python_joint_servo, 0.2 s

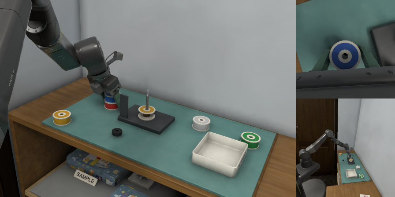R joints 30 61 65 -25 37 -125, 617 -449 809, 16 -38 -91, -92 -40 0, 67. Torso joints 407. Base. Camera -321 -124 1311, 80 -40 -44, -42 -91 5
arm.servo_j([0.517, 1.058, 1.133, -0.432, 0.644, -2.186])
arm.gripper.move(0.067)
torso.move(0.407)
base.move(0.000, 0.000, 0.000)

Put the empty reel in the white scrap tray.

arm.servo_j([0.516, 1.038, 1.124, -0.418, 0.675, -2.196])
